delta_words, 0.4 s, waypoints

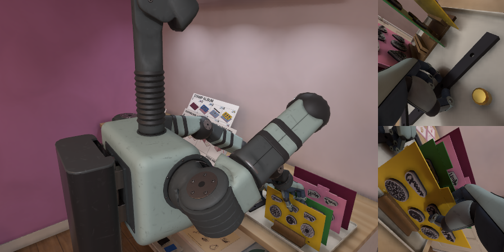R 354 568 774, 18 97 -19, 80 -3 60, 3, tips 13 29 104, 18 44 106, 5 45 105, -10 45 102. L 328 689 971, 0 100 0, -61 0 80, 7, tips 15 -25 90, 16 -53 91, 5 -36 54, -9 -35 48. Base. Camera 690, 0 34 94, 100 0 0

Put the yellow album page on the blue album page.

R left 1 up 53 tipaway 0 close 3t504532483i497479490m500491496r501495498 L up 5 away 1 tipaway 0 close 7t501490495i501510496m500499498r500499499 B500500500
